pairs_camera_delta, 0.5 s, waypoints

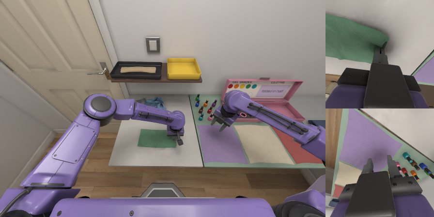R 310 99 615, 0 65 76, -64 -58 49, 43. L 72 190 700, 1 65 76, 100 0 0, 2. Base. Head 0 50. Camera 678, 0 -64 -77

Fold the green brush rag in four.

R: position x=+0 y=+0 z=+0 | L: position x=-5 y=+6 z=-5 grip=-2 | base forward=+0 left=+0 turn_left=+0.0
